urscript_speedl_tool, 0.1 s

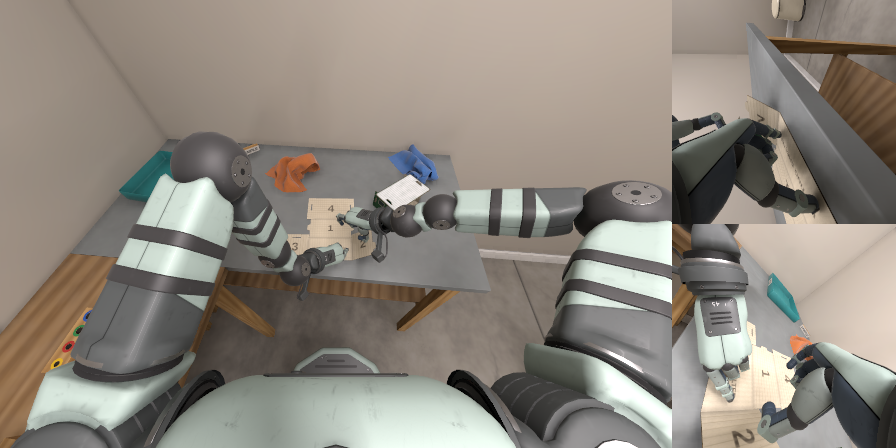R 41 542 350, -16 98 14, -78 -21 59, 35, tips 13 7 93, 12 72 94, 5 37 62, -8 34 55. L -17 622 325, -11 76 64, -98 1 -19, 60, tips 11 8 102, 14 -91 103, 5 -37 63, -9 -34 56. Base. Head 0 55. Camera 630, 0 82 57, 100 0 0

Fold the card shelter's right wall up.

speedl(in_tool([0.014, 0.003, -0.051, 0.09, -0.39, -0.30]), a=5) # right
rq_move(109) # right
set_thumb([0.000, -0.034, 0.032]) # right
set_index([-0.001, 0.020, 0.032]) # right
set_middle([0.000, 0.000, 0.000]) # right
set_ring([0.000, 0.000, 0.000]) # right
speedl(in_tool([-0.059, 0.063, -0.054, 0.10, 0.12, 0.06]), a=5) # left
rq_move(80) # left
set_thumb([-0.017, -0.034, -0.004]) # left
set_index([-0.032, 0.051, 0.023]) # left
set_middle([0.000, 0.000, 0.000]) # left
set_ring([0.000, 0.000, 0.000]) # left
set_base([0.000, 0.000, 0.00])
set_head([0.00, 0.00])
